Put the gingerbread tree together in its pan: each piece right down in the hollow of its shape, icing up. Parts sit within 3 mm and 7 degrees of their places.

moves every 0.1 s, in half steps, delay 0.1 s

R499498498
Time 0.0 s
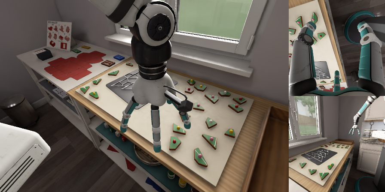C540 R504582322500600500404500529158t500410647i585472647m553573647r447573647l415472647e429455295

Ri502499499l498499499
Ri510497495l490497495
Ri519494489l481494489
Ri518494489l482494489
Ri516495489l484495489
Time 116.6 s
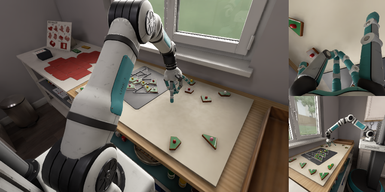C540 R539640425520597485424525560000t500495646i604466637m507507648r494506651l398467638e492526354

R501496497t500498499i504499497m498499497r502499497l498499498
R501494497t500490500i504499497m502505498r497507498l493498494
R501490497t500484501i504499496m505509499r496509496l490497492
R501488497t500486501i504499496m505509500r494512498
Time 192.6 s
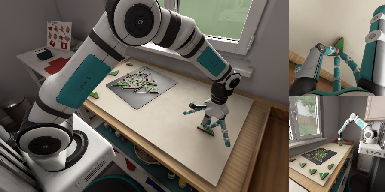C540 R566644362494600496581508558019t500483646i611464631m510514646r490514646l389464631e494520337

R500506500t500504500i502499498m497496500r502497500
Rt500501500m497496500r503496500
R497502499t500500499m497496500r503496500
Rm499500500r503496500
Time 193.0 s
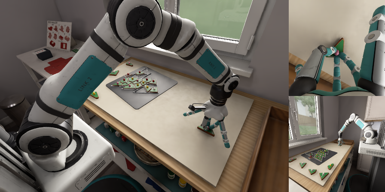C540 R567646362494600496581507558011t500484647i612464630m507509647r492511647l389464631e495520338

Rm500501500r503496500
Rr504496500
R496500497t500504498m497497498r501499498l499500499
R496494500t500505498i498501502r501499498l502501501
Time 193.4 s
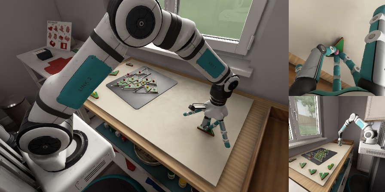C540 R567646362494600496581507558010t500483647i612464630m508509647r494507647l389464631e495520338

R497484504498496501500i497501503l503501502
R498474513500490500500i496501503l502501502
R495468534500474500500i497501503l501500500
R492466558500458500500
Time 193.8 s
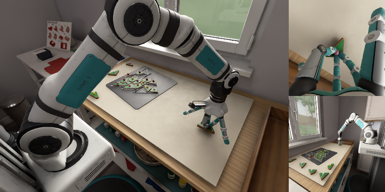C540 R566641366494600495575508566009t500484647i608465634m507509647r493509647l394466635e493519339

R490470582500442500500i497501502
R489474596500430500500i498501502l504501503
R487478601500426500500
R488482603500426500500i498501501
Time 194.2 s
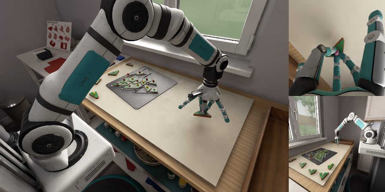C540 R565636383497600493541508591009t500484647i606466635m507509647r493509647l396466636e491519345

R488488603500424500500i500500499m498496498
R487492601500424500500
R489496600500424500500i498500501
R489498600502424499500
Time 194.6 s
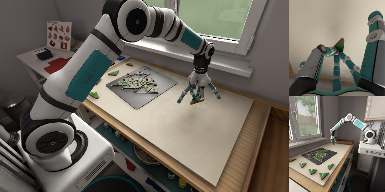C540 R562634409502600491477509597009t500484647i605466635m507509647r493509647l398467638e488526358

R490498602503426501500
R489498600501426502500
R489500600500426500500
R489498596502426499500
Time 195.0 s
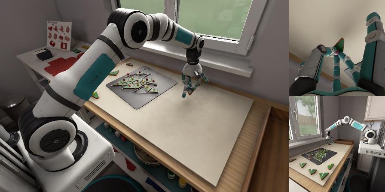C540 R560634429505600493433508574009t500484647i602467637m507509647r493509647l398467638e488533366

R489498587502434499500
R492498576502444499500
R494498557502456499500
R497498538502470499500
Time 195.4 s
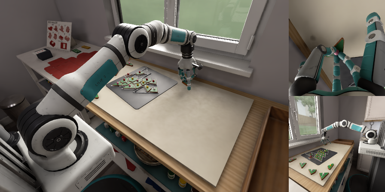C540 R558634448507600497407508535009t500484647i602467638m507509647r493509647l398467638e487545375

R497496520502482499500
R499498507500492500500
hold
hold
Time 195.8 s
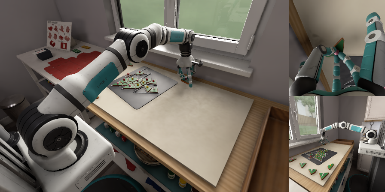C540 R558634452508600498403508524009t500484647i602467638m507509647r493509647l398467638e487550378

hold
hold
hold
R500498496
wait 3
B500503500
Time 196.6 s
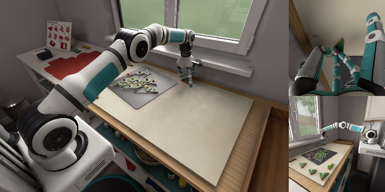C540 R558634452508600498403508524009t500484647i602467638m507509647r493509647l398467638e487550378

B500510500
B500521500
B499532500
B499542500
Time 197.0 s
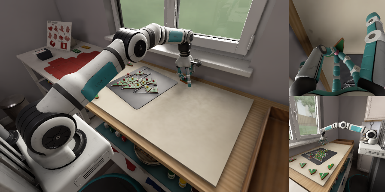C540 R555634454508600498403508524009t500484647i602467638m507509647r493509647l398467638e484550381

B499551500
B500557500
B499562500
R499498498 B499565501
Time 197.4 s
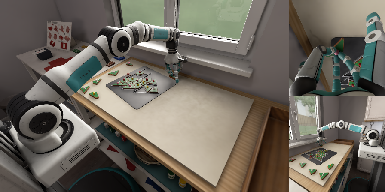C540 R536634470508600498403508524009t500484647i602467638m507509647r493509647l398467638e462550399

B499566501
B499564500
B499562500
B499557500
